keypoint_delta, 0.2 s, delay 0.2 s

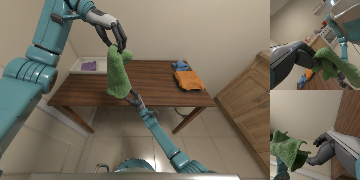R -48 390 319, -75 -67 1, -6 8 99, 55, tips 15 12 124, 21 82 125, 4 82 125. L -66 160 347, 32 94 -11, -89 34 32, 1, tips 19 -41 123, 22 -59 126, 4 -55 124. Base. Head 0 49. Camera 1353, 0 75 66, 100 0 0

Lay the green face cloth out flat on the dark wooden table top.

R479482500498501510499499491t500504500i500496500m500495500 L500499500504499499496503501t499485494i499513495m500503498 B500500500 E501500
